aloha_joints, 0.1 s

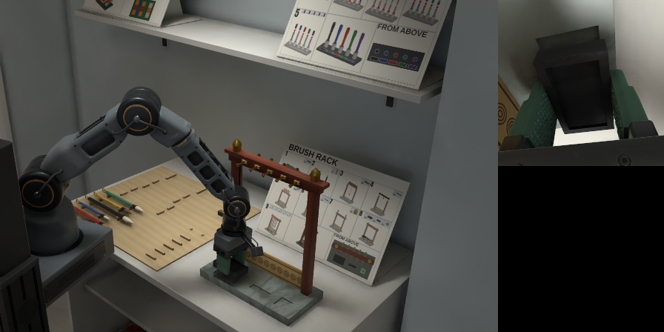R joints 63 46 97 -2 41 45, 271 -418 60, -5 5 -100, -96 28 6, 50. Torso joints 496. Base. Camera -915 -1003 986, 82 37 -43, 42 -91 2
[1.095, 0.794, 1.699, -0.032, 0.714, 0.782, 0.53, 0.496, 0.000, 0.000, 0.000]

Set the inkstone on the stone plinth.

[1.095, 0.812, 1.694, -0.035, 0.699, 0.785, 0.42, 0.496, 0.000, 0.000, 0.000]
